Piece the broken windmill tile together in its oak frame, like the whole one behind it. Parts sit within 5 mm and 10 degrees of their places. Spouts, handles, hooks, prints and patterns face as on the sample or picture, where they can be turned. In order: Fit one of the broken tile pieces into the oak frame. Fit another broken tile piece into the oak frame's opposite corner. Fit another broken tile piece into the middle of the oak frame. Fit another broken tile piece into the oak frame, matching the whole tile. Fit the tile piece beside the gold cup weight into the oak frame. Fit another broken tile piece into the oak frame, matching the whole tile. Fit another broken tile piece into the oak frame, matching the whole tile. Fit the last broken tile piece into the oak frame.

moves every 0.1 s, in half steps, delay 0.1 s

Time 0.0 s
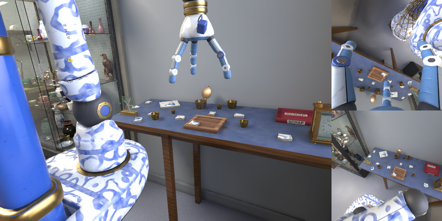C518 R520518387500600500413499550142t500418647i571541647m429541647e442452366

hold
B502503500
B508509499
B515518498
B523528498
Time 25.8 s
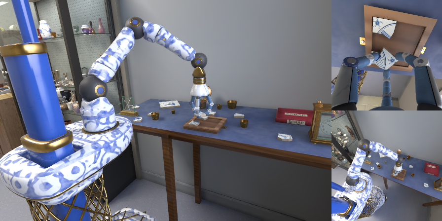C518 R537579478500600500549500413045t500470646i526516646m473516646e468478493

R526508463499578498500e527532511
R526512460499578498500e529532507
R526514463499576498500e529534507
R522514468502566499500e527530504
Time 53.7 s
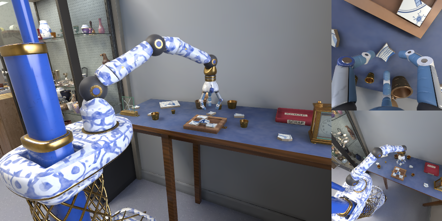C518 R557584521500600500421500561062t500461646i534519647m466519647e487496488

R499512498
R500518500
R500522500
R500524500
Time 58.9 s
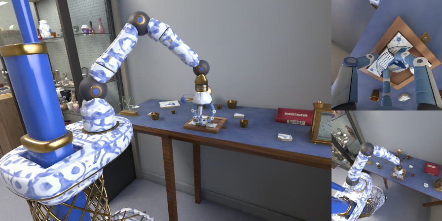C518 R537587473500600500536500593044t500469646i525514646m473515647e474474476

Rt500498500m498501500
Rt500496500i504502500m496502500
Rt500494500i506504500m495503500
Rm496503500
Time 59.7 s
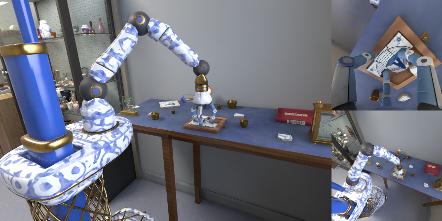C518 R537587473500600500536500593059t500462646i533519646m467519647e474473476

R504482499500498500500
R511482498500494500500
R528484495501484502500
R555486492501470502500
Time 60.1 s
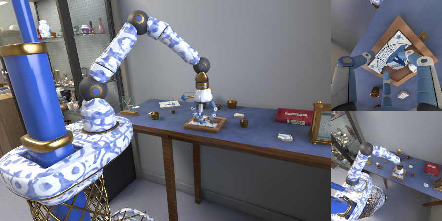C518 R539583473500600500533500594060t500462646i533519646m467519647e474473475

R574490491500458500500
R578492490502454499500
R565492492502462499500
R542494493502478499500
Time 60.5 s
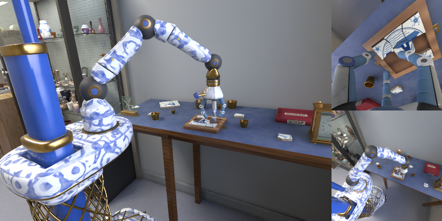C518 R554581471500600500505500600060t500462646i533519646m467519647e483481471

R521496498499490498500
R506498498499496498500
hold
R500500500
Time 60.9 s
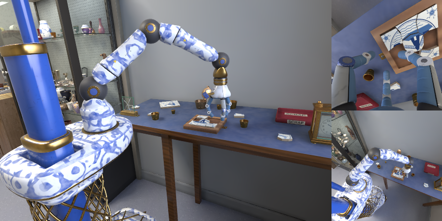C518 R558580471500600500497500600060t500462646i533519646m467519647e485482471

hold
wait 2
R500504500
R500514500
R500524500
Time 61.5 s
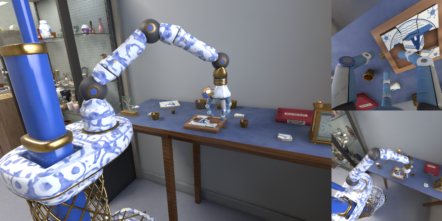C518 R558581471500600500497500600060t500462646i533519646m467519647e485483471

R500528500
R500526500
R498522501
R498518501
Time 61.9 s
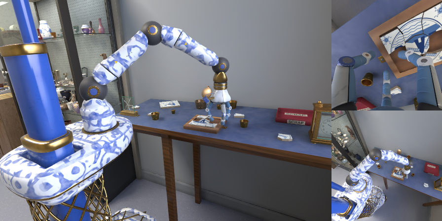C518 R558586471500600500497500600060t500462646i533519646m467519647e487485471

R500514500
hold
R498502497
R497500495e499498506
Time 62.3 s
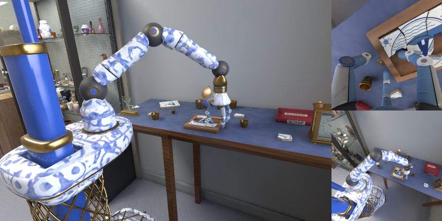C518 R558589471500600500497500600060t500462646i533519646m467519647e487486471

R498500494
R497500495
R497500492
R498498494
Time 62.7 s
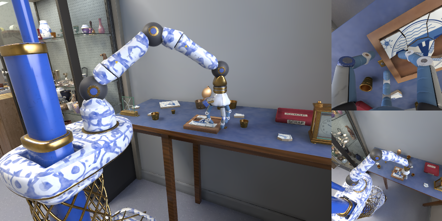C518 R557589470500600500497500600060t500462646i533519646m467519647e487485471

hold
R500496500
R498492501
R501482502
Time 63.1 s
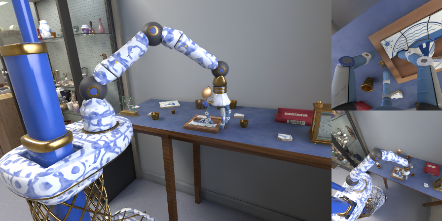C518 R557588469500600500497500600060t500462646i533519646m467519647e487485471

R501472502
R502466503
R502466503
R502474503
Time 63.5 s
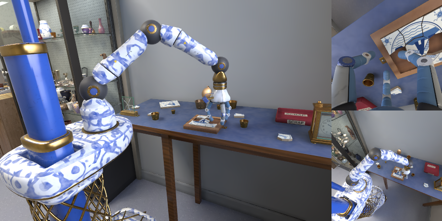C518 R557583470500600500497500600060t500462646i533519646m467519647e485482471

R501486502
hold
hold
hold
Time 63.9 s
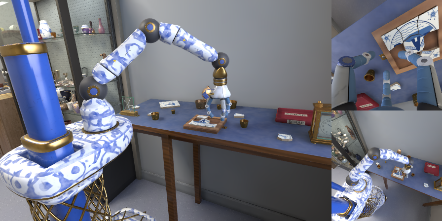C518 R557580470500600500497500600060t500462646i533519646m467519647e485482471

R495498503t500501500i499500500m501500500
R487496509500498500500
R468494524500492500500
R447494539500486500500
R425494556500480500500
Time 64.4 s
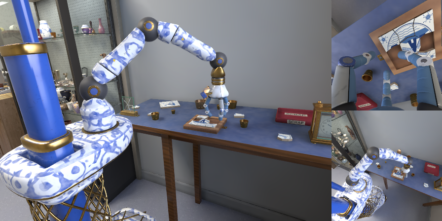C518 R553579473500600500493500600058t500463646i532519646m468519647e480477473

R412492566500476500500
R403492571500474500500
R400492573499474503500
R400492573499474503500
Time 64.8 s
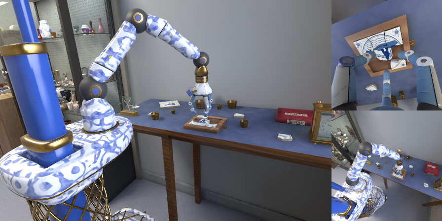C518 R534578487501600500476500597058t500463646i532519646m468519647e467468476

R400492573501474502500
R400494573500474500500
R400494573498474501500e443478515
R402496572499474503500e447484515
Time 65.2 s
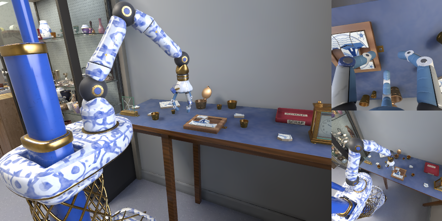C518 R513577502501600500458500591058t500463646i532519646m468519647e454462478

R402498572501474502500
R402500572501476502500
R399500572499474503500
R401504571499474503500
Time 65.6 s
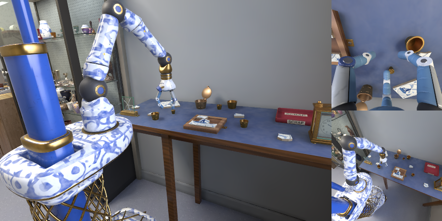C518 R492577518501600500442500582058t500463646i532519646m468519647e445459480

R405508570501476502500
R418512561501480502500
R435516547501482502500
R460522530501488502500
